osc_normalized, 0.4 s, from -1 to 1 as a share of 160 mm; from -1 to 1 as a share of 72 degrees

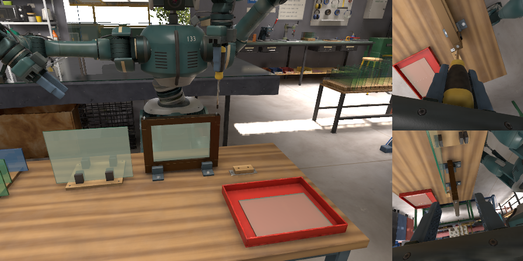R 392 -377 1077, -9 65 -76, -99 -14 0, 53. L 393 108 1138, 1 -1 -100, -78 63 -1, 29. Base. Camera 1179 -112 1279, -90 17 -41, 18 98 1

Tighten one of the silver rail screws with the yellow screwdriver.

[0.000, 0.000, 0.000, 0.000, 0.000, 0.000, 0.04, 0.002, -0.011, -0.025, 0.005, 0.004, -0.193, 0.98, 0.000, 0.000, 0.000]
